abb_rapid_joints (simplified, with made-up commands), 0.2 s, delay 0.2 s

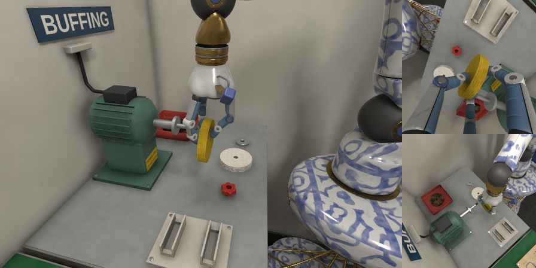R joints -9 8 9 107 -1 65 18, 437 113 185, 0 0 -100, 100 -1 0, 37, tips 0 -6 145, 30 21 147, -30 22 147. Torso joints 449. Base. Camera 351 524 427, 21 -83 -51, -97 -25 0
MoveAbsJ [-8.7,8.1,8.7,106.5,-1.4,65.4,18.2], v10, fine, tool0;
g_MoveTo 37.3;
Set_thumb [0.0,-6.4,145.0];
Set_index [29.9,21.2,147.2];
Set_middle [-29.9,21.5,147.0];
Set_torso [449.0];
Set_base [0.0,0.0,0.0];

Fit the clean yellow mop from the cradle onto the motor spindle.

MoveAbsJ [-7.8,7.9,8.0,106.6,-1.3,66.1,16.6], v20, fine, tool0;
g_MoveTo 22.8;
Set_thumb [0.0,13.7,132.5];
Set_index [24.2,1.7,142.4];
Set_middle [-24.1,2.0,142.3];
Set_base [0.1,-0.1,0.0];
